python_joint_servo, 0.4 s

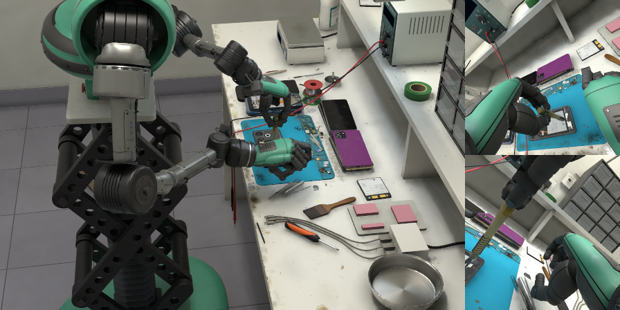R joints -7 32 -49 108 112 50 -86, 399 -94 815, 62 1 -79, 79 2 62, 16, tips 17 25 106, 17 68 107, 6 44 74, -10 41 66, -21 39 60. L joints 25 18 -66 118 -10 -106 78, 351 6 893, 1 3 -100, -96 -28 -2, 5, tips 15 -38 124, 24 -57 125, 6 -58 124, -10 -43 56, -22 -42 51. Torso joints 340. Base. Camera 75 -1509 1888, 9 81 -58, 99 -12 -1
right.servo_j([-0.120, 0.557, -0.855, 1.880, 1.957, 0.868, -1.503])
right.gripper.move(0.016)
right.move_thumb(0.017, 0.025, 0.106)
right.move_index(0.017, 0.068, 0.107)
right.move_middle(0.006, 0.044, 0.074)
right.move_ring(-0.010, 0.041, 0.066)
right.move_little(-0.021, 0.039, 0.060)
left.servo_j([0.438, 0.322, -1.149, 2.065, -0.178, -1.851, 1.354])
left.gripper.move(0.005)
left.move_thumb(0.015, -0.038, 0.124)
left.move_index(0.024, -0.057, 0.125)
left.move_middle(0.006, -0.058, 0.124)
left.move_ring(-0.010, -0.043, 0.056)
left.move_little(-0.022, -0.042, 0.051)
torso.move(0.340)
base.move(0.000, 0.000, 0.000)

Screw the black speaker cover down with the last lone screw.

right.move_thumb(0.017, 0.025, 0.107)
right.move_index(0.017, 0.068, 0.108)
left.gripper.move(0.000)
left.move_thumb(0.016, -0.049, 0.120)
left.move_index(0.022, -0.051, 0.123)
left.move_middle(0.006, -0.053, 0.122)
left.move_little(-0.021, -0.041, 0.051)
